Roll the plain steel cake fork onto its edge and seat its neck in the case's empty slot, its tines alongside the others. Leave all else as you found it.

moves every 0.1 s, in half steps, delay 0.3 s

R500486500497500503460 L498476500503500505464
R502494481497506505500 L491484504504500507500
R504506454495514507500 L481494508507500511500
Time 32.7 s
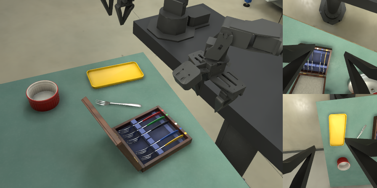C544 R485608442501600501553500415066 L548626372501600499553499415066

R508524418494526512500 L467502516510502516500
R514538388495534513500 L454508523515502521500
R518546371493540516500 L449512528516502525500
R524550361493542516500 L445512529519500529500
R523556359493544516500 L443508529519500529500
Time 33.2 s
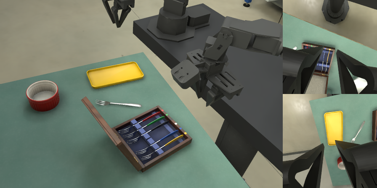C544 R486611435498600501544501410026 L545626374496600502552504415030

R523562359493544516500 L442506525519500529500
R522570370493542516500 L442504523516500527500
R519576383493540516500 L446502523516500527500
R517578410495534513500 L453498521514500524500
R511574442496528511500 L461496517511500520500
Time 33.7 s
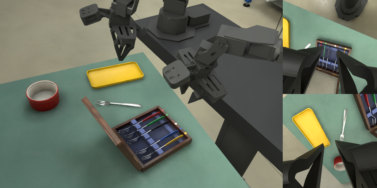C544 R490623410489599502513503401026 L535629380479597514549523416030

R507556468498520509500 L472494511507498515500
R502528481
hold
L496492501503500503500
hold
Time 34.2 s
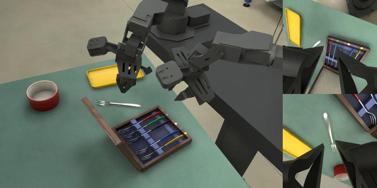C544 R493640398483598505491504400026 L527630383467592521546535418030

R500486492496500501497
R490494492496500501497
R478508493
R462526494
R449544493494500501500
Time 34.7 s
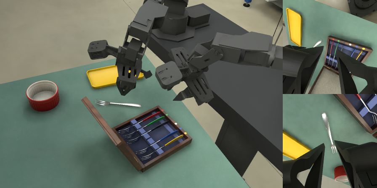C544 R493641397482598506490504401023 L527631383466592521546536418030

R454550494
R464548496
R479536499
R490520500497500503500
R494508499
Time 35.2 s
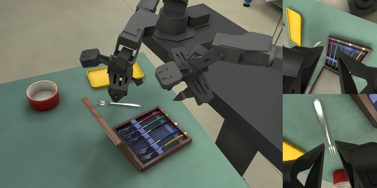C544 R486649397482598505490503401023 L527631383466592521546536418030

hold
R496494499498502500477
hold
hold
hold
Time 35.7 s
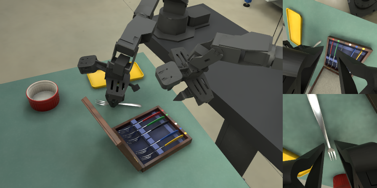C544 R485654397482598504491502400022 L527631383467592521546536418030

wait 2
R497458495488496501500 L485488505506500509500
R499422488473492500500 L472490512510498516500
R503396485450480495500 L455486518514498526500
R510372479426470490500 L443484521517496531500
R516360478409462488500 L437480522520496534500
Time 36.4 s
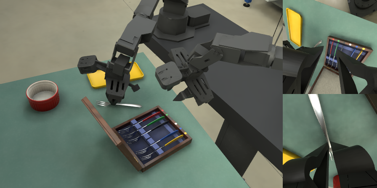C544 R485654397482598504491502400004 L526631384466591522545536419030

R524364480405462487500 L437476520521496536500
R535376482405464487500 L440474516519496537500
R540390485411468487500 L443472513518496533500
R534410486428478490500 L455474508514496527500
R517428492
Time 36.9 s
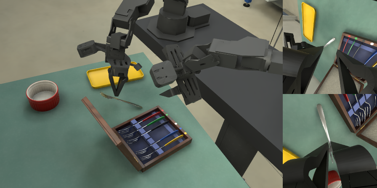C544 R489641394495593463511464407000 L517629388450581530539553424030

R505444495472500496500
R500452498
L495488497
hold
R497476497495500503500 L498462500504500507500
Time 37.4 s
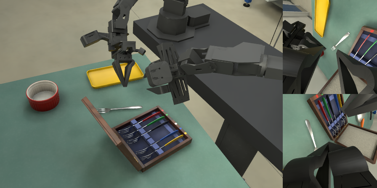C544 R495632392511572431520431431000 L509626390437569536531564430030

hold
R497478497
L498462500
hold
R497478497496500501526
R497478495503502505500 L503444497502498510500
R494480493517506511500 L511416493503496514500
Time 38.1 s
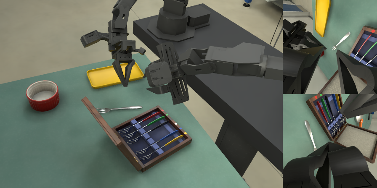C544 R495632392511571430520429432000 L509626390437569536531565430030

R493484489533510517500 L524398488505492515500
R493494489548512524500 L535384484506490517500
R490506492562514529500 L543388482506488517500
R487508497567514532500 L547404479503488514500
R487508499567516532500 L548416479503488514500
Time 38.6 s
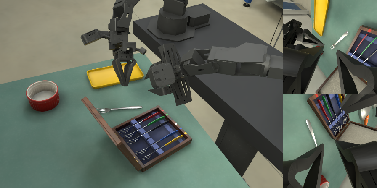C544 R495632392506579439518439423026 L511625389436569534533564431030

R490504502564516531500 L551420480503490514500
R492502502555514526500 L547422483505492513500
R495498503546512522500 L542426486
R496494501530508516500 L531430491505498511500
L520436496
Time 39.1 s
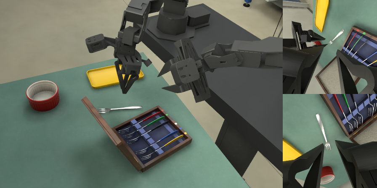C544 R493636392486597481515483403026 L519620384432568528538565434030

R499486496505502505500
L506440501505500511500
hold
R498482492497500503497
R491494490496498501497
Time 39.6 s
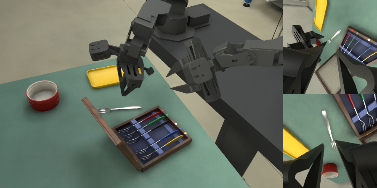C544 R492638393478598500511502401026 L524618383432568527539565435030

R480510486494498501500
R469536482494496499500
R461562482493498497500
R464572486495498497500
R472568492
